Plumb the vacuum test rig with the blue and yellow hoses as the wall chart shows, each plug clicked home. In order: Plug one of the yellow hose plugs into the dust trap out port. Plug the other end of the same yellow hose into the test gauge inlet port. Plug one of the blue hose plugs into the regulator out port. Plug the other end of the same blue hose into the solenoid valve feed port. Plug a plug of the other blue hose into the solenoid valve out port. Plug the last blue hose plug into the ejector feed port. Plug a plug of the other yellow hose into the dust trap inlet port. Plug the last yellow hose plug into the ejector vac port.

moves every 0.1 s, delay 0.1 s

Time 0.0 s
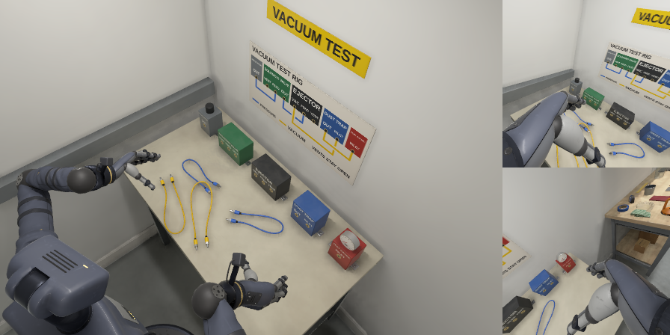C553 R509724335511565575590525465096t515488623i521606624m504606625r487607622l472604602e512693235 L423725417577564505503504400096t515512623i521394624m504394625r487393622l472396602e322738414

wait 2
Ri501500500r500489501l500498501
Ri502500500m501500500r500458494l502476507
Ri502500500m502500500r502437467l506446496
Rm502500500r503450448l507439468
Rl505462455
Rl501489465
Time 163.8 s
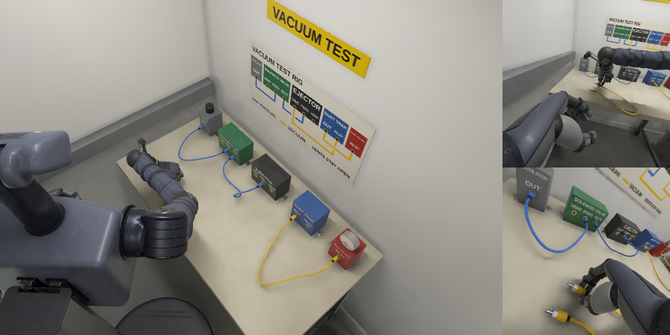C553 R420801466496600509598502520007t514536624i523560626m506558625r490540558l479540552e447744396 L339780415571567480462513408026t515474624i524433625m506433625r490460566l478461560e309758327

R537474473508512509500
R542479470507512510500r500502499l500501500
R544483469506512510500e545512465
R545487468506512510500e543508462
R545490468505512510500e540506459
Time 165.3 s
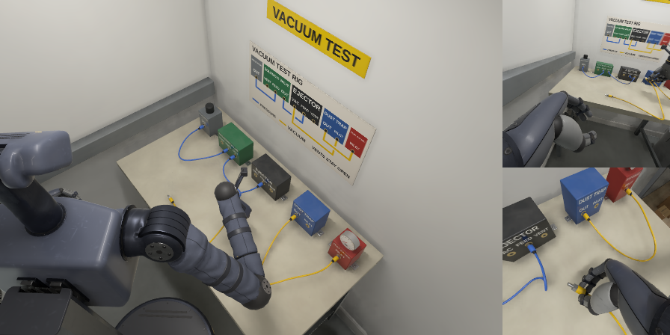C553 R489785416464581546576554465007t514536624i523560626m506558625r490543556l478542551e503746328 L340780415571567480462513408026t515474624i524433625m506433625r490460566l478461560e309758327

R546505469499510509500
R546506469499510510500e499486466
R546508470499510510500e498488472
R546509470499510509500e497491479
R545511472498509509500
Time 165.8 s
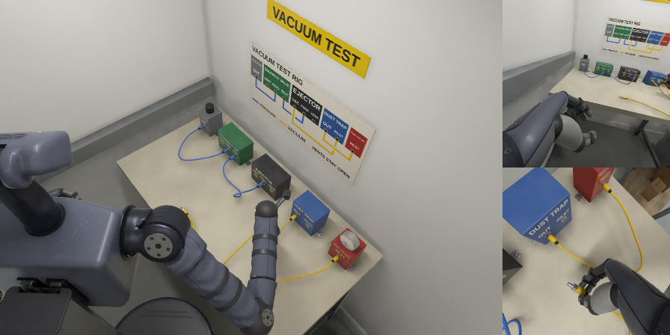C553 R513788400458574553557567452007t514536624i523560626m506558625r490543556l478542551e504738309 L340780415571567480462513408026t515474624i524433625m506433625r490460566l478461560e309758327

R543512473498509509500
R536513478497509509500
R528513484497508508500
R517508492498505505500
hold
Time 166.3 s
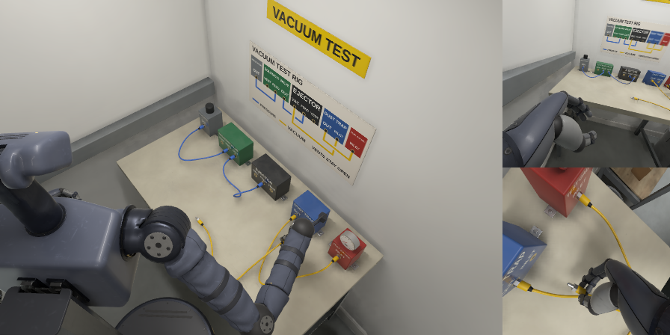C553 R533795388455569557537572442007t514536624i523560626m506558625r490543556l478542551e504736306 L340780415571567480462513408026t515474624i524433625m506433625r490460566l478461560e309758327

hold
hold
hold
hold
hold
hold
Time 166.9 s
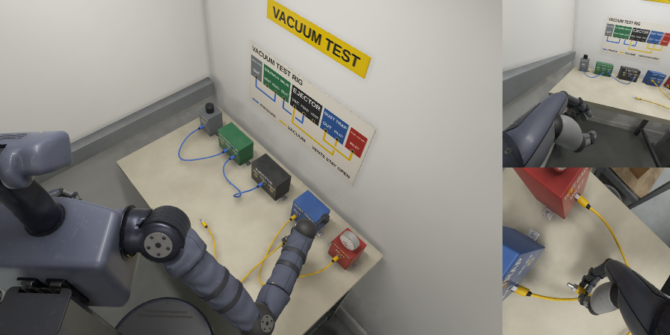C553 R533795388455569557537572442007t514536624i523560626m506558625r490543556l478542551e504736306 L340780415571567480462513408026t515474624i524433625m506433625r490460566l478461560e309758327

R511504510501500499500
R523508520502500499500
R528509525502500499500
R527509524502500498500
R521505518
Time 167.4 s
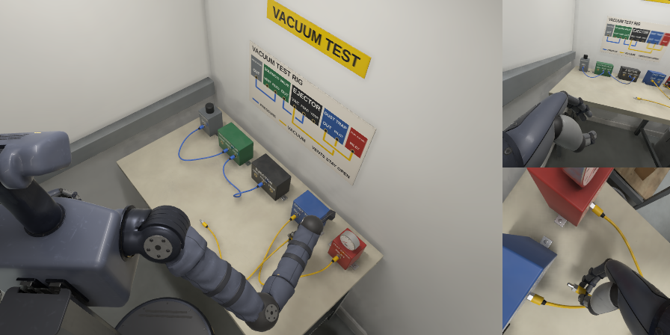C553 R541798395455568558538573443007t514536624i523560626m506558625r490543556l478542551e508737314 L339780415571567480462513408026t515474624i524433625m506433625r490460566l478461560e309758327

R514501511500501499500
R509499507
R506499505
R505499504
R505499504
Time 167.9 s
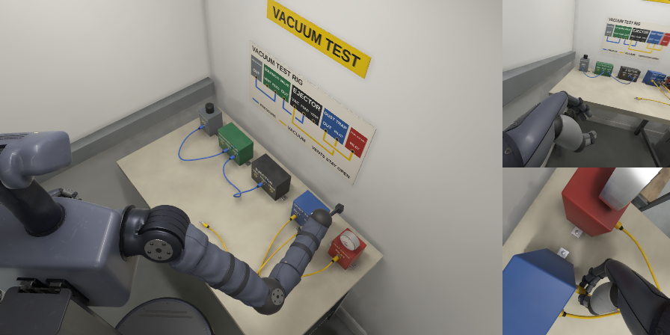C553 R549799401457568559538573444007t514536624i523560626m506558625r490543556l478542551e512736323 L340780415571567480462513408026t515474624i524433625m506433625r490460566l478461560e309758327

R504499504
R505498505500501500500
R506498506
R506498507
R506499507
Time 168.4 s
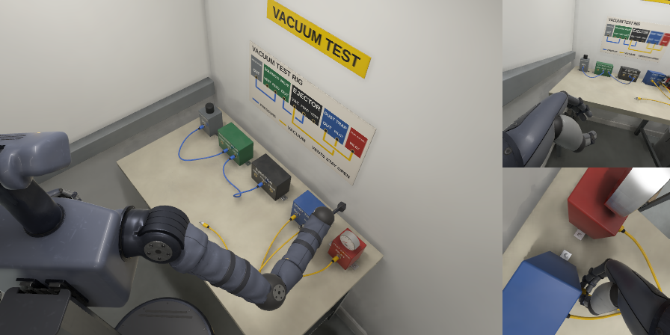C553 R550798403457568559538573443007t514536624i523560626m506558625r490543556l478542551e513736326 L339780415571567480462513409026t515474624i524433625m506433625r490460566l478461560e309758327

R507498507
R508497508501501500500
R508497509 L501500501
R509497510
R509497510
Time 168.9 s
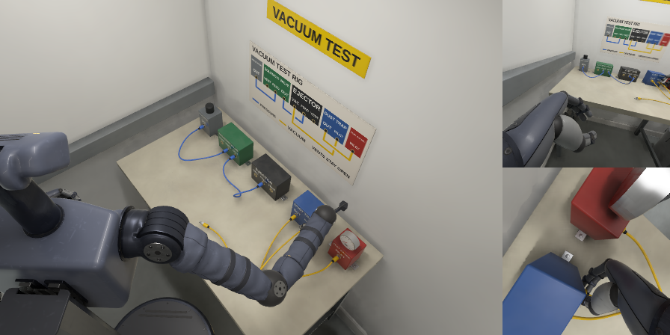C553 R551799404456568558536573442007t511537624i523560626m505558625r490543556l478542551e514735328 L339780415571567480462513409026t515474624i524433625m506433625r490460566l478461560e309758327

R507498509501500499500
hold
hold
R503498504501500499500
R501500501500500500500
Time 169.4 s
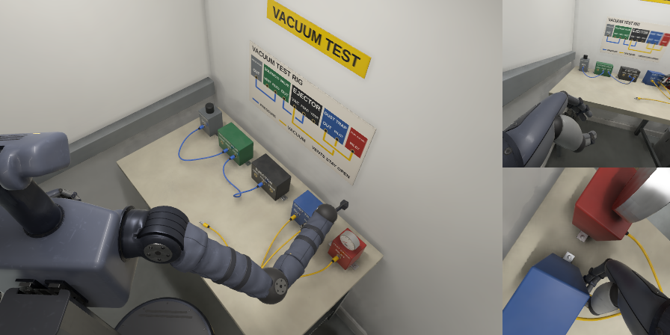C553 R552799404456569558536573441007t511537624i523560626m505559625r490543556l478542551e514735329 L339780415571567480462513409026t515474624i524433625m506433625r490460566l478461560e309758327

R499500499
R498500498
R498500498
L500500500
hold
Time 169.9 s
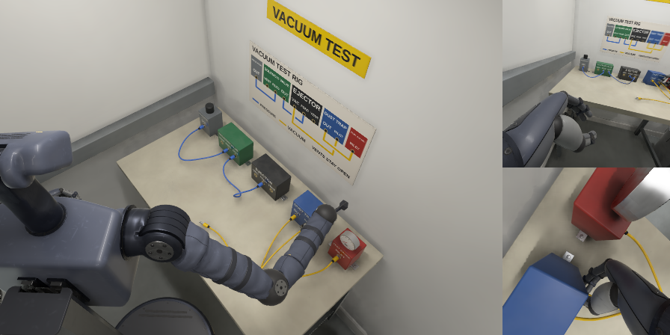C553 R552799404456569558536573441007t513537624i523560626m506558625r490543556l478542551e514735328 L340780415571567480462513408026t515474624i524433625m506433625r490460566l478461560e309758327

hold
Rt505523491
Rt504516494i499492497m500494497r500499502l501499501
R499500499t503501499i500501499m500502499r500498506l501499503
Rt502491500i500507500m500508500l501498507
Rt502490500i500507500m500509500
R500500500t501490501i500506500r500500502l500499504
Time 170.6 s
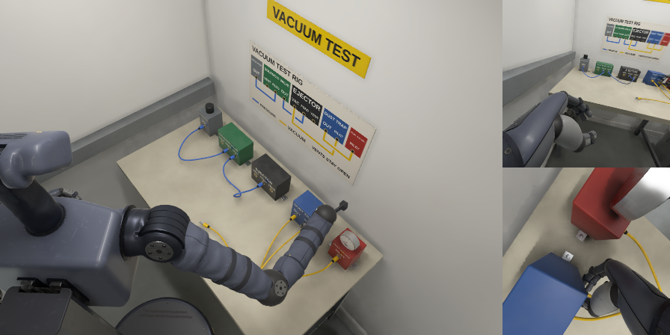C553 R552799404456569558536573441016t515532624i524564625m506563625r490541561l479540556e514735328 L340780415571567480462513408026t515474624i524433625m506433625r490460566l478461560e309758327

Rt500496501r500500502
R500500501i500501500r500500502l500500501
Rt500501500r500500502l500500501e502497500 L499500500
Rr500500502
R500499499i500499500m500499500r500500502
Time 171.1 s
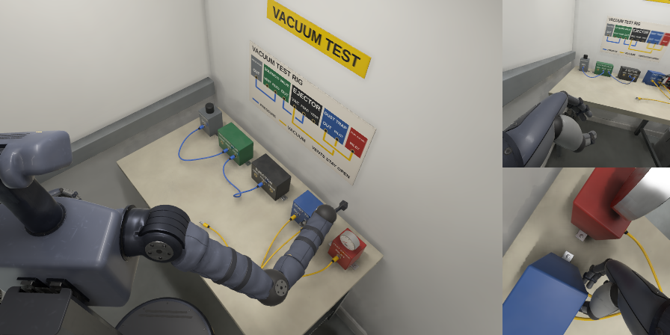C553 R552799404456569558536573441027t515526625i524568625m506568625r490540564l478539559e514735328 L340780415571567480462513408026t515474624i524433625m506433625r490460566l478461560e309758327

R502493494
R503486488
R499481481500497500500
R493478477500493500500
R484476475500490500500
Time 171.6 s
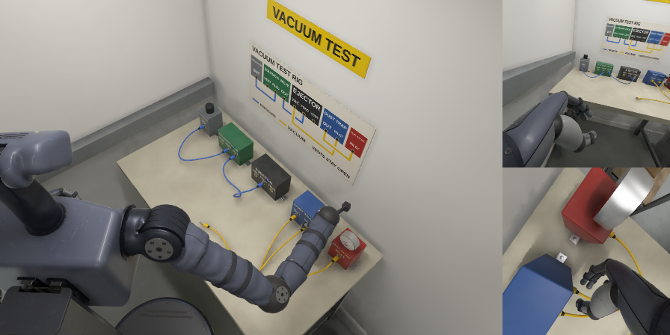C553 R552792398454569556538572443026t515526625i524567625m506567625r490540566l478539559e514733323 L340780415571567480462513408026t515474624i524433625m506433625r490460566l478461560e309758327

R477477475500488500500
R475480477500487501500 L500500500
R478483480500488501500
R487490488500493501500
R495497496
